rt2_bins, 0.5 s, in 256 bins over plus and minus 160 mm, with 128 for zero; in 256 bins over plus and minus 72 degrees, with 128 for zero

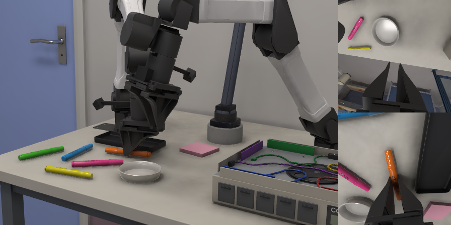R 267 -156 15, -1 2 -100, -99 -16 1, 14. L 403 12 144, 21 -20 -96, 23 96 -15, 21. Camera 1412 605 452, -85 -47 -24, -49 87 1

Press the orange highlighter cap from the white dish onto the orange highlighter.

0 128 128 127 127 127 129 140 128 128 128 128 128 128 183
